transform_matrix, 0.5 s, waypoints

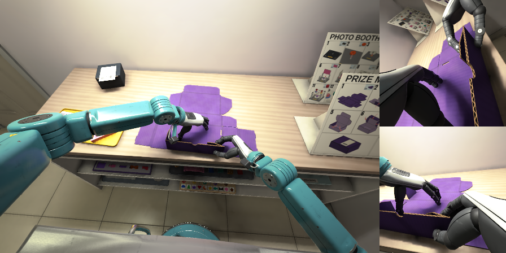R 432 -73 33, 8 76 -64, 99 -11 0, 12, tips 15 36 122, 21 62 124, 4 63 124. L 515 18 14, 9 1 -100, -49 87 -4, 96, tips 15 15 121, 21 -106 124, 4 -107 125. Base. Head 5 54. Camera 149 6 563, 58 5 -81, 8 -100 0
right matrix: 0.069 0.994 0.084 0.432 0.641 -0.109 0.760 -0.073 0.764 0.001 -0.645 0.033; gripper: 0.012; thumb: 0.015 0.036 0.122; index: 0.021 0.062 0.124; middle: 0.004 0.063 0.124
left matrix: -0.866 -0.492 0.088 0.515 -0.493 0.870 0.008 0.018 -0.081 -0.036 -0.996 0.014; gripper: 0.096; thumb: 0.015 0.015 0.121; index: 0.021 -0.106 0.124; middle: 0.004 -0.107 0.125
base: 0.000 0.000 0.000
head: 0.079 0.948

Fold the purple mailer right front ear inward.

right matrix: 0.093 0.989 0.113 0.435 0.632 -0.147 0.761 -0.075 0.770 0.001 -0.639 0.033; gripper: 0.020; thumb: 0.015 0.031 0.123; index: 0.021 0.066 0.124; middle: 0.004 0.068 0.125
left matrix: -0.865 -0.494 0.084 0.514 -0.496 0.868 -0.001 0.021 -0.072 -0.042 -0.996 -0.005; gripper: 0.092; thumb: 0.018 0.006 0.123; middle: 0.004 -0.106 0.125
head: 0.078 0.949
